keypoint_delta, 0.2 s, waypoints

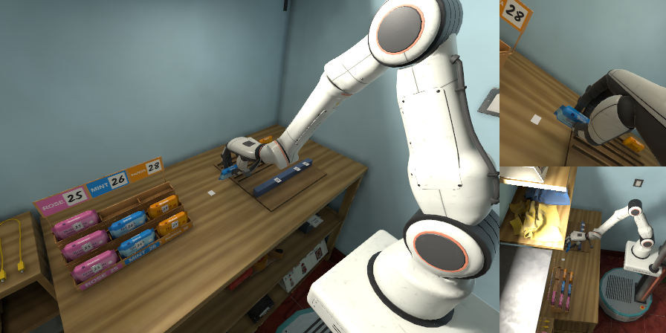R -54 553 748, -27 91 31, -62 -41 67, 18, tips 21 47 177, 34 86 178, 9 85 178, -15 61 79, -31 60 72. Base. Camera 1493, 2 59 81, 100 -4 0

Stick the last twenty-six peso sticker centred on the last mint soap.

R559511481474479538493486515t501511497i499495498m499495498r500500500l501500500 B500500500
